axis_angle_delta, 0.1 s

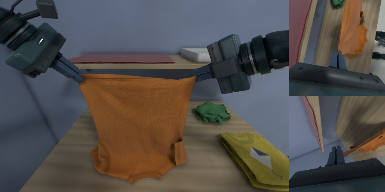R 422 -124 1119, 61 61 -50, -34 -37 -86, 3. L 424 182 1121, 45 -43 -78, -86 1 -51, 3. Base. Head 0 28. Camera 121 0 1221, 88 0 -47, 0 -100 0

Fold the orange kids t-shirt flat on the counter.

right position: 0.0 0.0 0.0; rotation: -0.99 0.10 -0.09 0.1; gripper: 0.3
left position: 0.0 0.0 0.0; rotation: 0.46 -0.76 -0.45 0.1; gripper: 0.0
base: 0.0 0.0 0.0
head: 0.0 0.1
